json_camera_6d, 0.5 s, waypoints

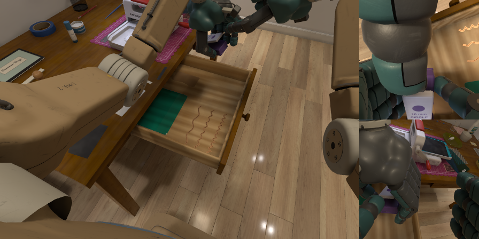R 198 -331 571, -54 -20 81, 54 -82 16, 114, tips 0 -71 181, 43 68 184, 14 68 184, -14 68 184, -43 68 184. L 133 -264 670, 40 43 81, -60 79 -12, 41, tips 0 35 180, 43 -32 183, 14 -32 183, -14 -32 183, -43 -32 183. Camera 1272, 0 -59 -81
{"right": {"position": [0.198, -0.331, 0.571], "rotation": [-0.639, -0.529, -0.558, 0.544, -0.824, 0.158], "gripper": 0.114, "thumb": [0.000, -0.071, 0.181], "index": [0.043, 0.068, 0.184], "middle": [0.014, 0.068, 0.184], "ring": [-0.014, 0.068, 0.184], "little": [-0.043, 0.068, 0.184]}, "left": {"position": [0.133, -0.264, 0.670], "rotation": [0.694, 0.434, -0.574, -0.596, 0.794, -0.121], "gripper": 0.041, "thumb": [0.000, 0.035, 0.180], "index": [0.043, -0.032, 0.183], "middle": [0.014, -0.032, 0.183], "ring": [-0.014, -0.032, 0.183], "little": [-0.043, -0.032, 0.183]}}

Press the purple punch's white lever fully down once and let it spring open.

{"right": {"position": [0.183, -0.340, 0.591], "rotation": [-0.640, -0.529, -0.557, 0.544, -0.824, 0.159], "gripper": 0.115, "thumb": [0.000, -0.072, 0.181], "index": [0.043, 0.069, 0.184], "middle": [0.014, 0.069, 0.184], "ring": [-0.014, 0.069, 0.184], "little": [-0.043, 0.069, 0.184]}, "left": {"position": [0.133, -0.264, 0.670], "rotation": [0.696, 0.432, -0.573, -0.597, 0.792, -0.127], "gripper": 0.026, "thumb": [0.000, 0.007, 0.171], "index": [0.043, -0.019, 0.179], "middle": [0.014, -0.016, 0.179], "ring": [-0.014, -0.016, 0.179], "little": [-0.043, -0.016, 0.178]}}
